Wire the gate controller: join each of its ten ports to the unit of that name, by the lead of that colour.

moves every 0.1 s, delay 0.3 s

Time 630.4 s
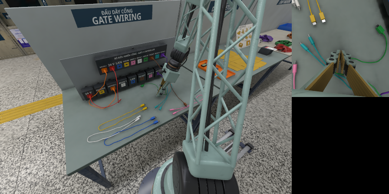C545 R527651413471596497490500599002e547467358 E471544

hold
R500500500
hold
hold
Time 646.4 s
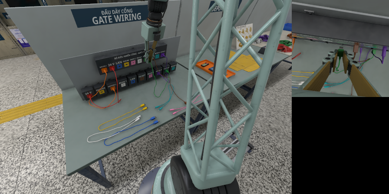C545 R507594447490598518587500550019e530452331 E471544

R500501499
R500501499
hold
hold
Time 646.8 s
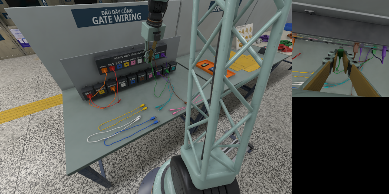C545 R507594447490598518587500550019e531452330 E471544

R499500503
R497499506
R496500507
R496499507
R497500507
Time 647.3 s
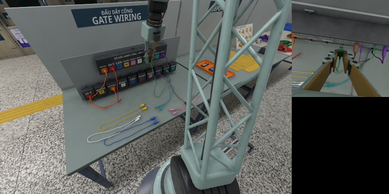C545 R506594447490598518587500550019e530452331 E471544

R497500506
R496501506501501501500
R495501507
R494501508502500501500
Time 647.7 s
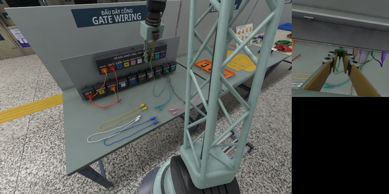C545 R505594450490598518587500550019e530454333 E471544

R494501510
hold
R496501507
hold
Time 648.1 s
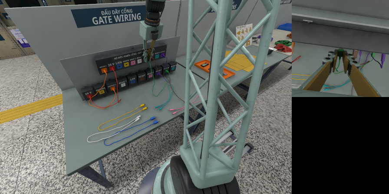C545 R504594452490598518587500549019e529454335 E471544

hold
R497501504
R499501501502500501510
hold
hold
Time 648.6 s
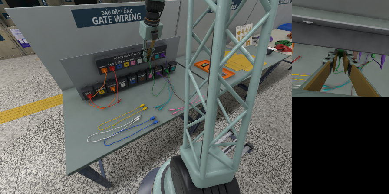C545 R504594452490598518587500549019e529454335 E471544

hold
R501498498
R503490495500501500500
R507482490500503500471
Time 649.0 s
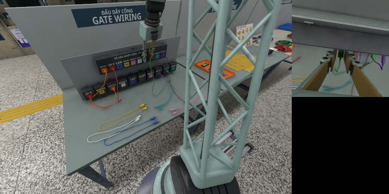C545 R503594452489597520587500549029e529454334 E471544

R514482484500511500500
R521489479499520500500
R523498478499526500500
R524504478499528499500
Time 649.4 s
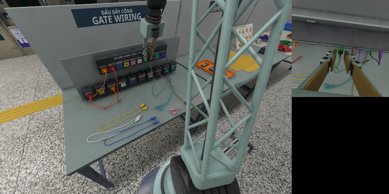C545 R506589449490597520589500546029e530452330 E471544

R523507479498529499500
R524507480498529499500
R524507480498529499500
R524507479498529499500
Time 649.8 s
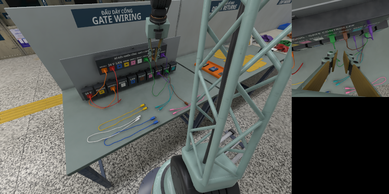C545 R516589439497597523600501508016e533448320 E471544

R524507479498529499500
R524508480498529499500
R523508480498530499500
R522510480498529499500
